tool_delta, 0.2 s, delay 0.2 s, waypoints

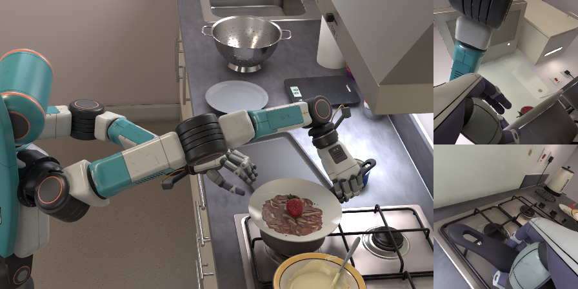R 363 1145 1394, 24 96 11, 44 0 -90, 20, tips 17 30 119, 21 66 122, 4 65 121, -13 70 118, -29 76 107. L 95 1110 1354, 79 44 -43, -38 90 21, 31, tips 15 -25 122, 21 -71 123, 4 -71 123, -12 -71 120, -28 -74 108. Camera 1243, 2 59 81, 100 -3 0

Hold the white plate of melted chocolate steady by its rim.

R495505468500501500526t499485503i500518501m500518501r500514501l501509498 L501500499500500500501t500500500i500500500m500500500l500500501
